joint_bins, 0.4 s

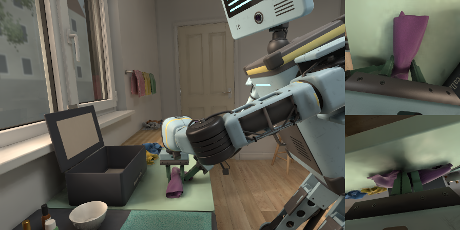R joints 54 14 -71 113 -14 -93 70, 453 -11 20, 74 1 -67, -1 100 0, 2. L joints 94 14 -86 84 69 -86 -19, 497 22 18, 0 0 -100, 100 0 0, 41. Torso joints 409. Base. Camera 390 794 389, 14 -98 -14, -99 -13 -5

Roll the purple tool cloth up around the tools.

128 127 123 133 126 122 131 8 128 128 128 128 128 128 128 94 128 128 128 128
